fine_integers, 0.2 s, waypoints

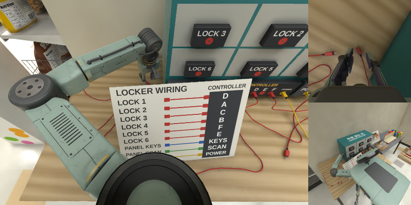R 763 32 54, 26 7 -96, 47 -88 6, 36. Base. Head 0 53. Camera 230 0 561, 60 0 -80, 0 -100 0
76260,3227,5413,-30111,-7661,-4343,3600,0,0,0,-15,9292

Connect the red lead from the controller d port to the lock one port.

76131,3091,2530,-29904,-7741,-5188,2900,16,36,1,-15,9289
